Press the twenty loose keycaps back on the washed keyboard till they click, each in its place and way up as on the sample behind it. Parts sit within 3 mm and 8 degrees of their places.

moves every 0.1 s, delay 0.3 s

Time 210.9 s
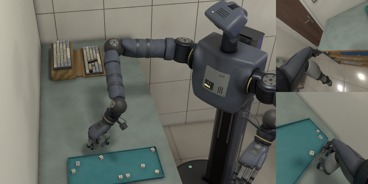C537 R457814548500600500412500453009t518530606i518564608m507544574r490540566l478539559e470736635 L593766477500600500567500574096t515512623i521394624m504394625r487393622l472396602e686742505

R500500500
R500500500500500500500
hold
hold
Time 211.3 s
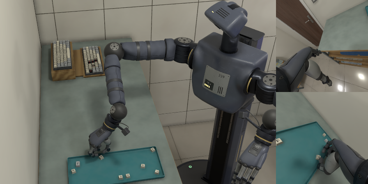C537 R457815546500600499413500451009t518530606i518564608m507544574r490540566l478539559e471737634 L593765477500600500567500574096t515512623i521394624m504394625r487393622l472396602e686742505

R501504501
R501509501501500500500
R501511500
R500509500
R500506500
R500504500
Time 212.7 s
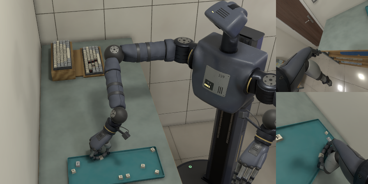C537 R458820546500600500413500451004t518533607i518561609m507544574r490540566l478539559e471740632 L593765477500600500567500574096t515512623i521394624m504394625r487393622l472396602e686742505

Rt500505497i501494496m500500497r500500497
Rm500500497l501501497
Rt500506497i501493497m500500497r500500497
Rm500500497r500500497l501500498
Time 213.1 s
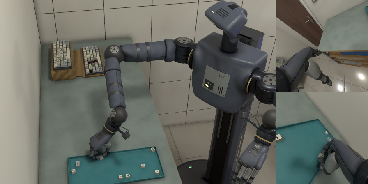C537 R458820546500600500413500451004t518533606i518560608m507544571r490540564l479539557e471740632 L593765477500600500567500574096t515512623i521394624m504394625r487393622l472396602e686742505

Rm500500497r500500497l500500498
R500498501
R500491502m500500497r500501497l500500498
R499483507
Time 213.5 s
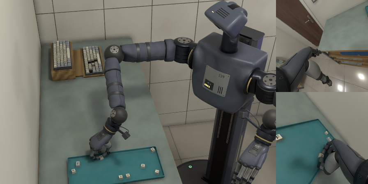C537 R458820546500600500413500451004t518533606i518560608m507544568r490540561l479540555e471740632 L593765477500600500567500574096t515512623i521394624m504394625r487393622l472396602e686742505

R498479522500501500500m500500497r500501497l500501498
R495479538500503500500e498486537
R494481547500503500500
R494484551500503500500m500501499r500501499l500501499
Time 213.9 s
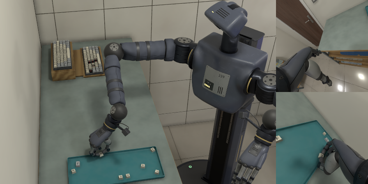C537 R457813552500600500412500452004t518533606i518560608m507544564r490541557l478540552e470737638 L593766477500600500567500574096t515512623i521394624m504394625r487393622l472396602e686742505

R494489552500503500500
R494495553501503500500
R494499554501503500500e513505553
R494500554500503499500
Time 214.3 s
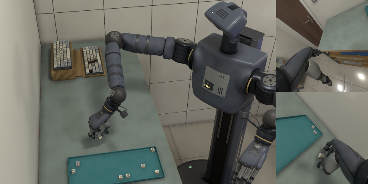C537 R454807575499600500410499456004t518533606i518560608m507545563r490542556l478542551e471734661 L593765477500600500567500574096t515512623i521394624m504394625r487393622l472396602e686742505

R493500554500503499500
R494501554501503500500
R494500553501503500500
R493500553500503500500e537519547
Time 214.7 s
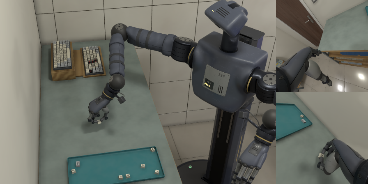C537 R451807599500600500408500461004t518533606i518560608m507545563r490542556l478542551e479738685 L593765477500600500568500574096t515512623i521394624m504394625r487393622l472396602e686741505

R493500553500503500500e541522545
R494500554500503500500
R494500553500504500500
R494500554501504500500
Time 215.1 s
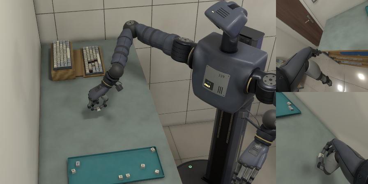C537 R449807620500600500407500464004t518533606i518560608m507545563r490542556l478542551e495746706 L593766477500600500567500574096t515512623i521394624m504394625r487393622l472396602e686742505

R493500554501503500500e542512524
R493500554500503500500e541510520
R493500553500503500500e538508516
R494500554501503500500e534505512
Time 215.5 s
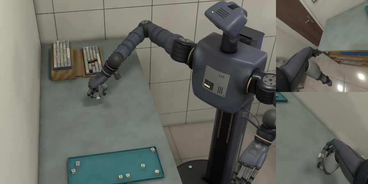C537 R446807643500600500405500469004t518533606i518560608m507545563r490542556l478542551e514752719 L593765477500600500567500574096t515512623i521394624m504394625r487393622l472396602e686742505

R494500553500503500500
R493500553500504500500
R493500554501504500500e523500506
R494500554501503500500e519501504
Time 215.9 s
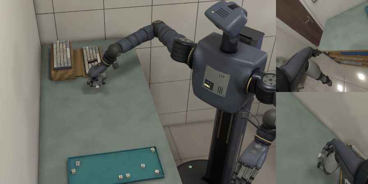C537 R443807670500600500403500474004t518533606i518560608m507545563r490542556l478542551e530754725 L593765477500600500567500574096t515512623i521394624m504394625r487393622l472396602e686742505

R494500553500503500500e516500503
R493500553500503500500e512500502
R493501554500503500500e508502501
R494502554500503500500e504504500
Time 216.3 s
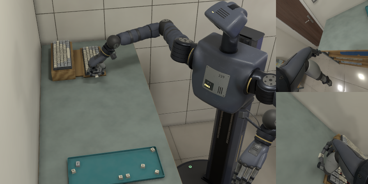C537 R441807691500600500402500479004t518533606i518560608m507545563r490542556l478542551e538754727 L593765477500600500567500574096t515512623i521394624m504394625r487393622l472396602e686742505

R494503553501503500500
R494506552501503500500
R494509550500503500500
R494511545500503500500
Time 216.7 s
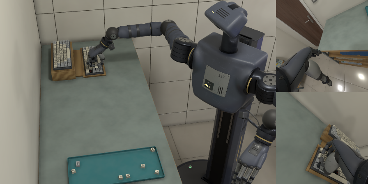C537 R438808715500600500401500483004t518533606i518560608m507545563r490542556l478542551e541755727 L593765477500600500567500574096t515512623i521394624m504394625r487393622l472396602e686742505

R495509533
R498506521501501500500
R499503511
hold
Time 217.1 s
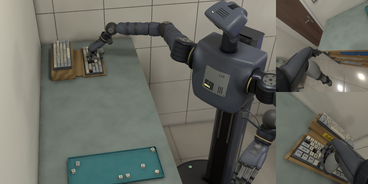C537 R435812735500600500401500487004t518533606i518560608m507545563r490542556l478542551e537758726 L593765477500600500567500574096t515512623i521394624m504394625r487393622l472396602e686742505

hold
hold
hold
R500502500
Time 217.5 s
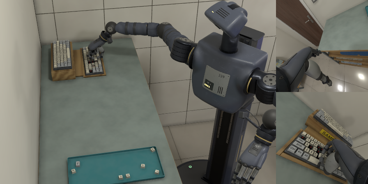C537 R435812737500600500401500487004t518533606i518560608m507545563r490542556l478542551e536758725 L593765477500600500567500574096t515512623i521394624m504394625r487393622l472396602e686742505

R500503500499500501500
R500504500
R500505500
R500505500
R500504500
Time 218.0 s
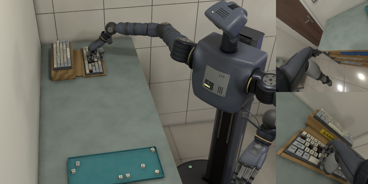C537 R435813737499600500401499487004t518533606i518560608m507545563r490542556l478542551e536759725 L593765477500600500567500574096t515512623i521394624m504394625r487393622l472396602e686742505

hold
Rt500505498i501494497
R500500500t500502499i500498499
Rt500499500i500501500
